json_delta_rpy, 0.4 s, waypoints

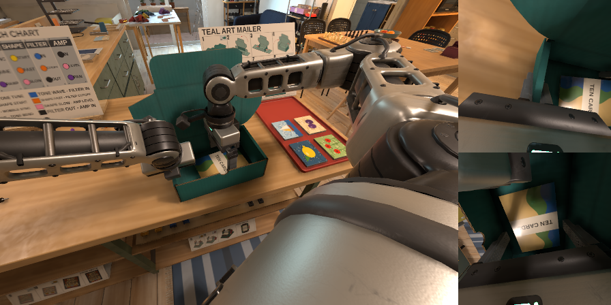R 360 -258 44, 1 0 -100, 97 -26 1, 110. L 430 -141 24, 45 -17 -87, -36 -93 -1, 9. Base. Head -42 46. Camera 100 -54 399, 52 -46 -72, -67 -74 0

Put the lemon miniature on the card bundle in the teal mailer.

{"right": {"position": {"x": -16.0, "y": -26.3, "z": 64.7}, "rotation": {"roll": 0.1, "pitch": 0.4, "yaw": -8.3}}, "left": {"position": {"x": -0.2, "y": 0.1, "z": 0.6}, "rotation": {"roll": -0.1, "pitch": 0.1, "yaw": 0.0}, "grip": 0.00}}
